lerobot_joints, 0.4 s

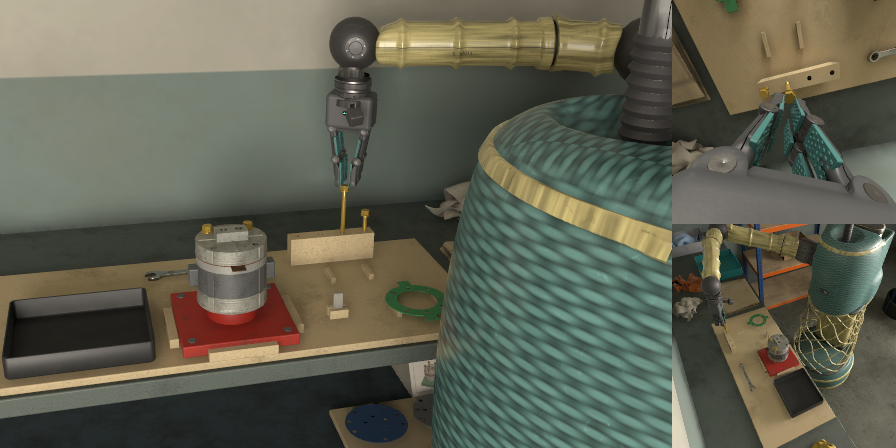R joints 112 58 72 106 101 87 -76, 719 -322 165, 1 0 -100, 84 54 1, 12. Torso joints 551. Base. Camera -247 658 642, 66 -65 -38, -69 -72 3
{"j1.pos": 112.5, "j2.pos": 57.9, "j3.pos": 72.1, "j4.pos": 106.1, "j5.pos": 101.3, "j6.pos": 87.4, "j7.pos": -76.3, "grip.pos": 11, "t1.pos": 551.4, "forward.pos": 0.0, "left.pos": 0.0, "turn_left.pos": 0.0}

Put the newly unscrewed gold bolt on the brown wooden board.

{"j1.pos": 112.2, "j2.pos": 58.0, "j3.pos": 71.8, "j4.pos": 106.2, "j5.pos": 101.0, "j6.pos": 86.9, "j7.pos": -76.3, "grip.pos": 6, "t1.pos": 551.5, "forward.pos": 0.1, "left.pos": 0.0, "turn_left.pos": 0.0}
